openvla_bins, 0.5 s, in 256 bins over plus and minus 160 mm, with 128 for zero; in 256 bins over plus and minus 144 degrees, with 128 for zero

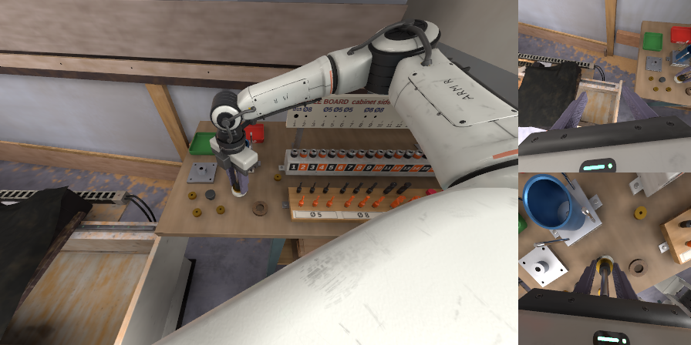R -65 41 549, 0 64 77, 75 51 -43, 38. L -447 10 206, -14 19 97, 96 -23 18, 85. Base. Head -26 50. Camera 488, 0 -64 -77

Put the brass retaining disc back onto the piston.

128 131 132 128 128 128 104 128 128 128 128 128 128 168 128 128 128 128 128
